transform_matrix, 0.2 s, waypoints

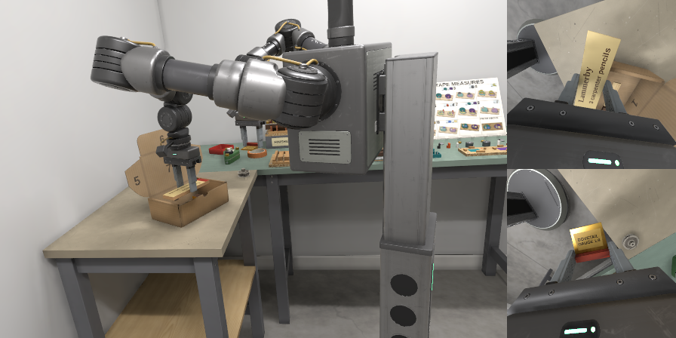R 465 -248 1049, 0 0 -100, 99 -14 0, 59. L 485 140 1017, 0 0 -100, 99 -13 0, 44. Base. Camera -197 921 1365, 48 -83 -30, -88 -47 -10
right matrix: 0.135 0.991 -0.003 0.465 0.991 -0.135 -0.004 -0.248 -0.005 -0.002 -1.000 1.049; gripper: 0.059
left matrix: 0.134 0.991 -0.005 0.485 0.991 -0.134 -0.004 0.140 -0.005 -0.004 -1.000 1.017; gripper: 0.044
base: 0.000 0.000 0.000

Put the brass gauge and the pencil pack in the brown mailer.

right matrix: 0.136 0.991 -0.004 0.461 0.991 -0.136 -0.001 -0.206 -0.001 -0.004 -1.000 1.043; gripper: 0.054
left matrix: 0.134 0.991 0.000 0.517 0.991 -0.134 -0.001 0.090 -0.001 0.000 -1.000 0.998; gripper: 0.041
